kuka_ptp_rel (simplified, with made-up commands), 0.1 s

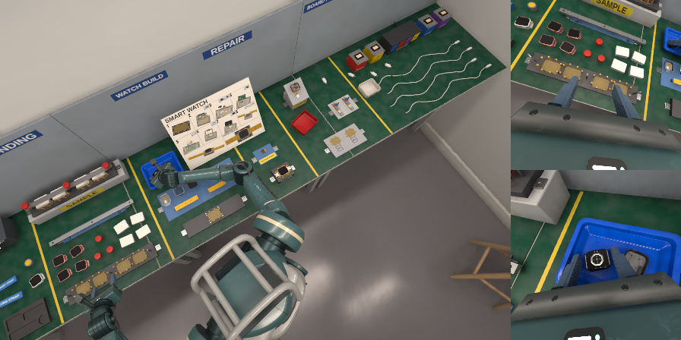R joints 61 30 -64 75 -148 60 48, 690 -198 873, 70 -1 -71, -3 -100 -1, 54. L joints 34 41 -7 118 -126 93 8, 519 267 1017, 64 -27 -72, -39 -92 0, 62. Torso joints 365. Base. Camera 33 -58 2159, 19 -29 -94, -86 -50 -2

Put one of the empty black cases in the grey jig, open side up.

R: PTP_REL {A1 0.06, A2 0.00, A3 0.01, A4 0.02, A5 0.06, A6 0.06, A7 -0.06}
R: GRIP(50.5)
